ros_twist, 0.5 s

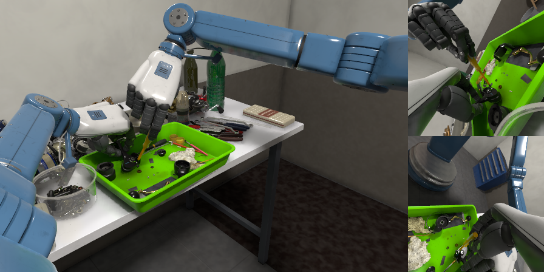R 845 -198 143, 37 16 -92, -63 76 -12, 0, tips 21 53 176, 33 80 178, 8 65 173, -14 61 80, -31 59 72. L 959 -167 51, 39 -38 -84, 19 93 -32, 0, tips 24 -53 176, 25 -80 177, 9 -64 89, -14 -61 79, -31 -59 73. Camera 205 203 492, 66 -61 -44, -68 -73 0

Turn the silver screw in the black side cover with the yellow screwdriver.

right_twist: {linear: {x: -0.006, y: 0.006, z: -0.001}, angular: {x: -0.35, y: -0.15, z: 0.60}}
right_gripper: {position: 0.000}
right_thumb: {thumb_x: 0.000, thumb_y: 0.000, thumb_z: 0.000}
right_index: {index_x: 0.000, index_y: 0.000, index_z: 0.000}
right_middle: {middle_x: 0.000, middle_y: 0.000, middle_z: 0.000}
right_ring: {ring_x: 0.000, ring_y: 0.000, ring_z: 0.000}
right_little: {little_x: 0.000, little_y: 0.000, little_z: 0.000}
left_twist: {linear: {x: 0.000, y: 0.000, z: 0.000}, angular: {x: 0.00, y: 0.00, z: 0.00}}
left_gripper: {position: 0.000}
left_thumb: {thumb_x: 0.000, thumb_y: 0.000, thumb_z: 0.000}
left_index: {index_x: 0.000, index_y: 0.000, index_z: 0.000}
left_middle: {middle_x: 0.000, middle_y: 0.000, middle_z: 0.000}
left_ring: {ring_x: 0.000, ring_y: 0.000, ring_z: 0.000}
left_little: {little_x: 0.000, little_y: 0.000, little_z: 0.000}
